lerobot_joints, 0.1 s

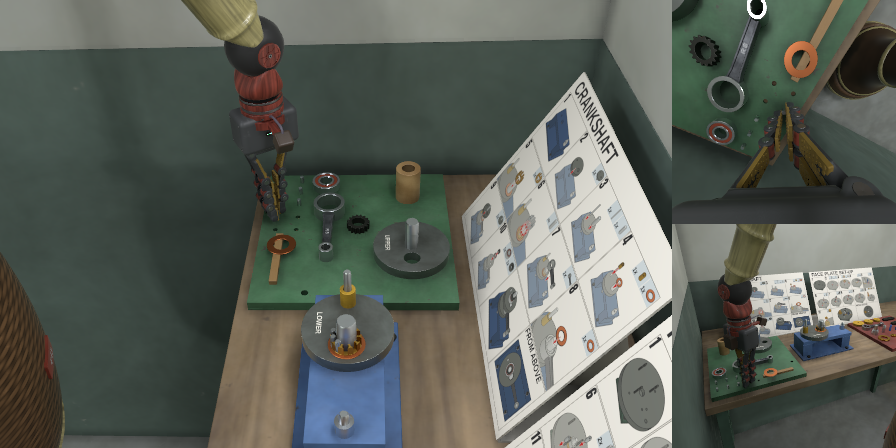R joints -19 26 35 88 0 30 -82, 568 180 40, 0 0 -100, -98 -18 0, 5. Torso joints 302. Camera 417 -713 743, 21 74 -64, 95 -31 -4
{"j1.pos": -18.5, "j2.pos": 26.1, "j3.pos": 35.3, "j4.pos": 87.9, "j5.pos": -0.4, "j6.pos": 30.4, "j7.pos": -81.5, "grip.pos": 4, "t1.pos": 302.0}

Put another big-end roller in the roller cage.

{"j1.pos": -18.5, "j2.pos": 25.0, "j3.pos": 35.0, "j4.pos": 88.5, "j5.pos": -0.5, "j6.pos": 31.1, "j7.pos": -81.4, "grip.pos": 0, "t1.pos": 302.0}
